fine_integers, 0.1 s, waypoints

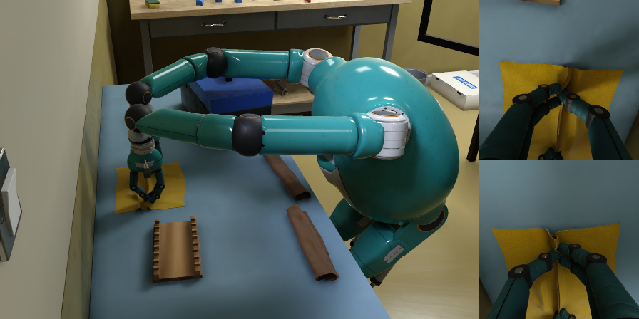R 648 -110 18, -2 0 -100, -100 2 2, 0, tips 0 -8 147, 12 5 148, -12 6 147. L 653 40 19, -1 -1 -100, 100 -1 -1, 0, tips 0 8 147, 12 -5 148, -12 -4 146. Base. Camera 643 1180 788, -18 -84 -51, -98 21 0
64768,-11009,1832,21910,-22355,-203,0,0,-817,14661,1152,541,14757,-1151,631,14696,65332,3994,1853,-22351,-22024,180,0,0,762,14661,1152,-477,14764,-1151,-382,14645,0,0,0

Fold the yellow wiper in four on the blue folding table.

64867,-11142,1569,21893,-22366,-136,0,0,1783,13261,1152,-1259,13757,-1152,-1169,13796,65332,3994,1653,-22253,-22144,29,0,0,-1691,13296,1151,1403,13792,-1151,1185,13802,-60,0,0
